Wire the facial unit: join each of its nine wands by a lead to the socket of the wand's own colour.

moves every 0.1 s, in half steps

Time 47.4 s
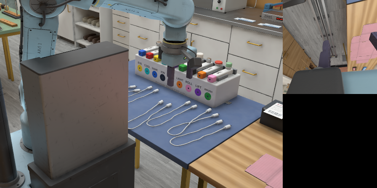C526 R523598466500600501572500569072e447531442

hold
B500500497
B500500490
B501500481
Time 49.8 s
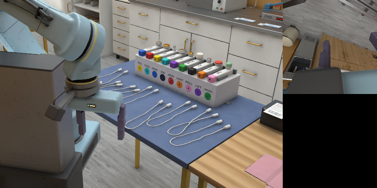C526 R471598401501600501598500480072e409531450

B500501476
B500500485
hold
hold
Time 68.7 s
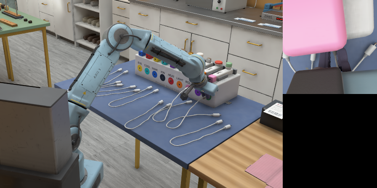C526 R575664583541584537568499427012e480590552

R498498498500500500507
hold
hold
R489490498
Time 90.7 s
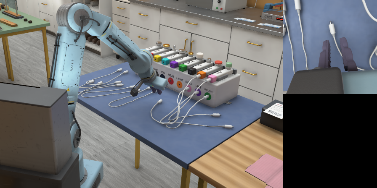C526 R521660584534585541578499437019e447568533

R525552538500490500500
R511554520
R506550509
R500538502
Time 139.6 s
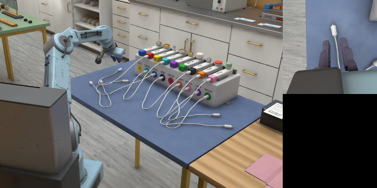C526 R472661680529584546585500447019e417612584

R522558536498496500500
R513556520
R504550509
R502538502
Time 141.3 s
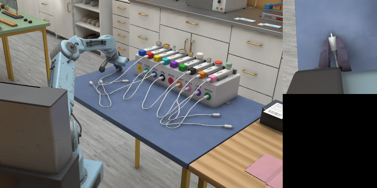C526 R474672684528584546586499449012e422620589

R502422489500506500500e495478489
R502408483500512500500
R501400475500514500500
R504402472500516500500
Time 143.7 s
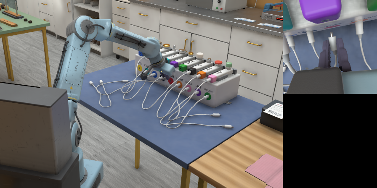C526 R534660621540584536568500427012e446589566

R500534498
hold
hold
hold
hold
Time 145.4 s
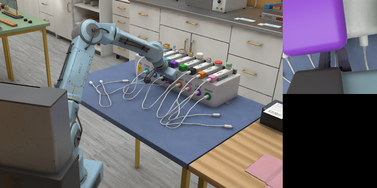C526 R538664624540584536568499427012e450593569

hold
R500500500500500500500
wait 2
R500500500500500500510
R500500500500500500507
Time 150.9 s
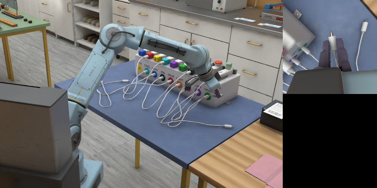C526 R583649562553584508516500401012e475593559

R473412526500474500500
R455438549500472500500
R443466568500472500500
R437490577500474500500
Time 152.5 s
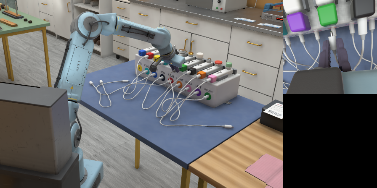C526 R543644610540584536568499427012e451583558

hold
hold
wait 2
R505500505
R511500512
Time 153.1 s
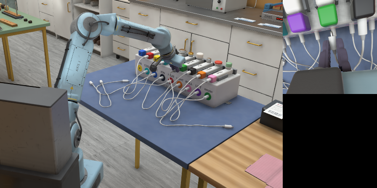C526 R544644610540584536568499427012e451584559

R516500515
R516500515
R518500515502500500500
R518502518
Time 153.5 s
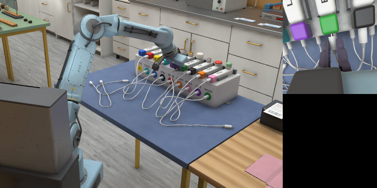C526 R546644613539585536568500427012e454586561

R516502517
hold
R506500507
R500500502
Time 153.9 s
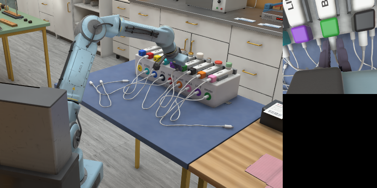C526 R547644614539585536568500427012e454587561

R500500500
hold
hold
R500500500500500500510
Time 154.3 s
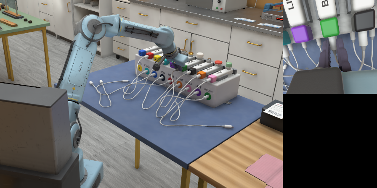C526 R547644614540584536568500427012e454586561

R500500500500500500509
hold
hold
R495490495
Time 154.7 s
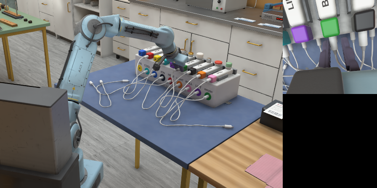C526 R547644614539584536568500427021e454586561

R486472485
R494466464500506500500
R518482441500518500500
R539498424500524500500
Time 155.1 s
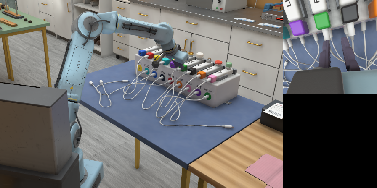C526 R547639606542584534563500423021e452582557

R547502414500526500500e509496494
R550502409500528500500
R550506409500528500500
R552506409500528500500
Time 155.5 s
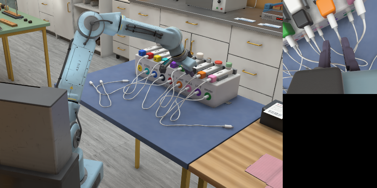C526 R557640587548584525547500412021e455581555

R551508407500530500500
R548516412498528500500
R549528414498528500500
R547538416500528500500
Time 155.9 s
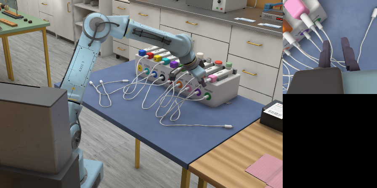C526 R568643567552584514526500404021e462583554

R546544418500528498500
R544548421500526498500e544530513
R544550423500526500500e550534512
R541544425500526500500
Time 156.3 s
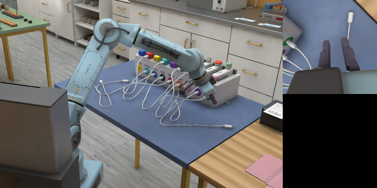C526 R578653549554584503506500400021e472589556

R533536437500522500500
R523526456500514500500
R510510481500506500500
hold
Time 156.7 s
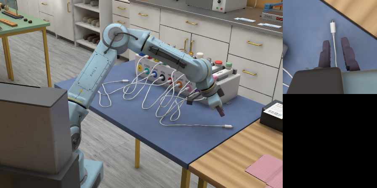C526 R583659539554584497495500400021e478593556

R498500502
hold
hold
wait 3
R525520501
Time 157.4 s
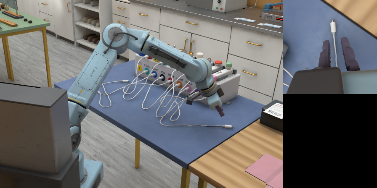C526 R583659539554584497495500400021e478593556

R548538502
R543554501
R520556500
R508550500
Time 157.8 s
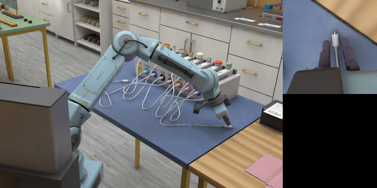C526 R591671539554584497495500400021e487600557

R502538500
R500520498
hold
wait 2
R500500502500500500479
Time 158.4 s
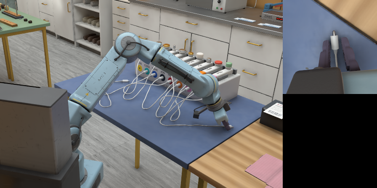C526 R591674539554584497495500400021e489601557

hold
R500500500
hold
hold
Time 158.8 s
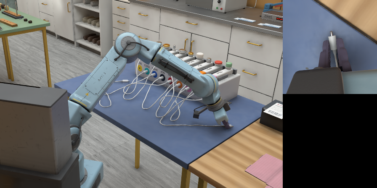C526 R591674539554584497495500400012e489601557

hold
R498484500
R495458503
R482436510498492500500e469472499
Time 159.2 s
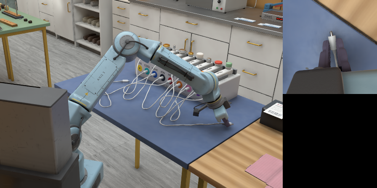C526 R590670540554584497495500400012e487600557

R463428518498482500500
R444426527500472500500
R435424531500468500500
R430426538500468500500
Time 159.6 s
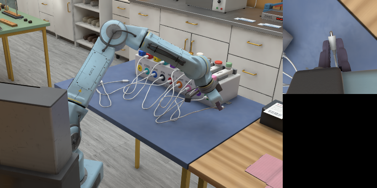C526 R580654545554584507513499401012e475586551

R428430546500466500500
R428438557500466502500
R429450569500468502500e438466477
R432466580500470500500
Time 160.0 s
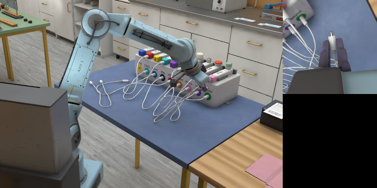C526 R564641557550584520537499407012e460576543

R435478588500472500500
R438486591500474500500
R439490595500474500500
R441490595500474500500
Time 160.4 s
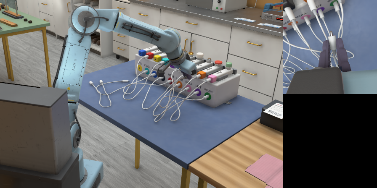C526 R550637577545584529556499417012e451573542

R441492597500472502500
R448498597500478502500
R455504602500488500500e479522545
R463514602e478532560
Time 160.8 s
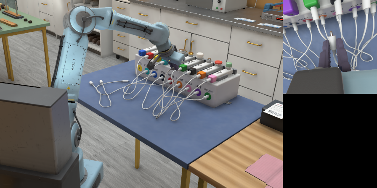C526 R539636599540585536568499426012e446575548

R471522603e485540565
R480530586e494538557
R484536567e497534544
R491530541502500500500e498522529
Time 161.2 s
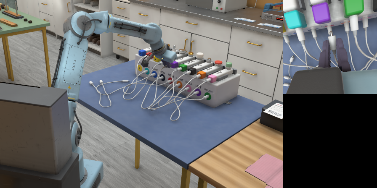C526 R534642618540585536568499427012e444583560

hold
R500502502
hold
hold
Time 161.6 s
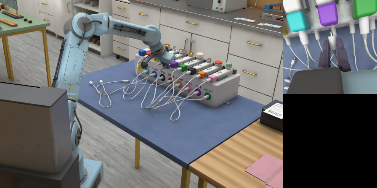C526 R534644620540584536568499427012e444584562

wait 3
R505500505
R510502510
R515502513
R516500515
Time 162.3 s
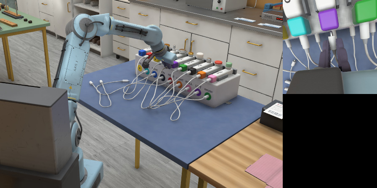C526 R536645622540584536568499427012e446586563

R516498517
R518502518
R516502515
hold
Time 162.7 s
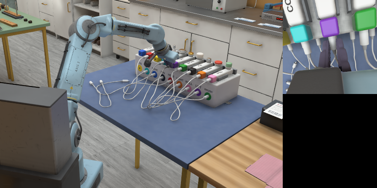C526 R538644624539585535568499426012e448588565

R504502507
R500502502
R498502500
hold
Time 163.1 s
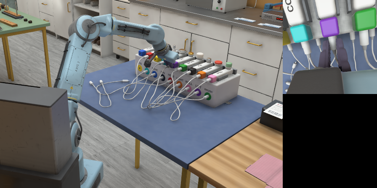C526 R538644624540584536568499427012e448587564

hold
R500502500500500500511
hold
R500500500
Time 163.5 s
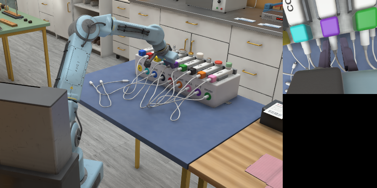C526 R538645624540584536568499427023e447587564

hold
R491490498
R478472493
R458470493500494500500
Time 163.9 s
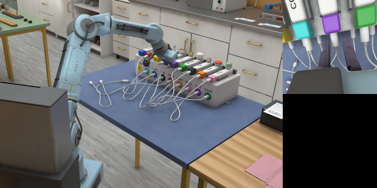C526 R535642623540584536568499427023e445586563

R434486500500482500500
R415502506500472500500
R404510509500468500500e464468459
R400514512500468500500e465474461
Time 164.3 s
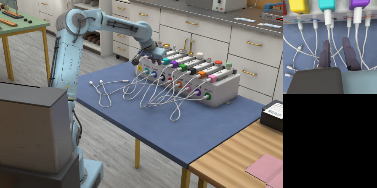C526 R518641624533584543580499440023e438578554

R403518513500468500500e471476463
R406520510500468500500
R404526511500468502500
R404530511498468500500
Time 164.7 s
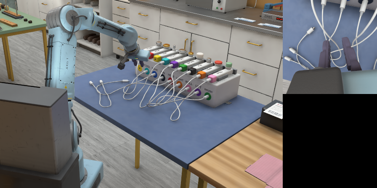C526 R497646627521584550592499461023e433574546

R404530511498468500500
R402530511500466500500
R404530511500466500500
R404530511500468500500
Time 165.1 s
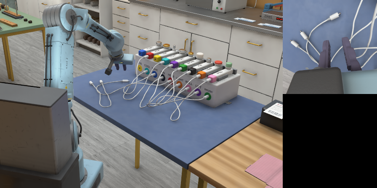C526 R476653629509584553599499485023e431571542

R404530511500468502500e489500498
R410528509500468502500
R424524508500474500500
R448516505500482500500
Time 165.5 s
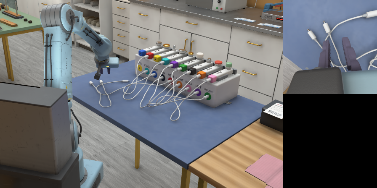C526 R457659632497584553600499508023e429571542

R476506501
hold
hold
hold
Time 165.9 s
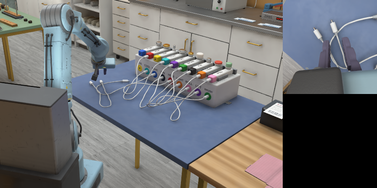C526 R454660632495585553599499511023e429571542

R498512521500486500500
R494528538500474500500
R494546540500474500500
R494554528500480500500
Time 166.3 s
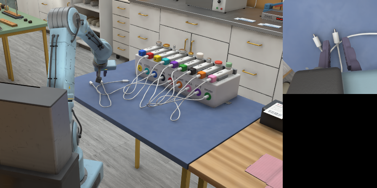C526 R452667639486585551596499527023e433576550

R499556515500490500500
R501550506
R500528500
hold
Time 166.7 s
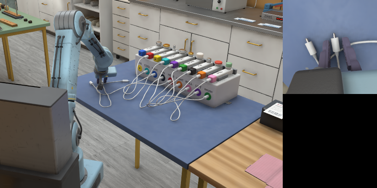C526 R452675640485585551595499530023e437580556

hold
hold
R500500500500500500477
hold
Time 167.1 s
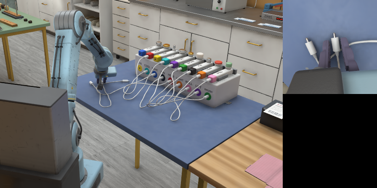C526 R452675640485585551595499530016e437580556

hold
hold
hold
hold
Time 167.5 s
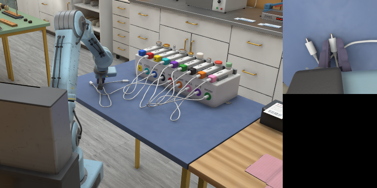C526 R452675640485585551595499530012e437580556

R502496500
R507474503
R514454507500502498500
R521462510499514494500
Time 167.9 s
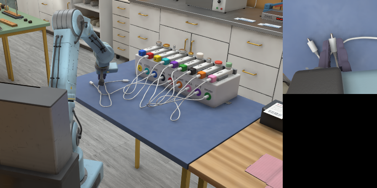C526 R455669641487585551596498528012e436578554

R525482513495526489500
R535494519495532485500
R544498523496534482500
R548498524496534482500e440532536
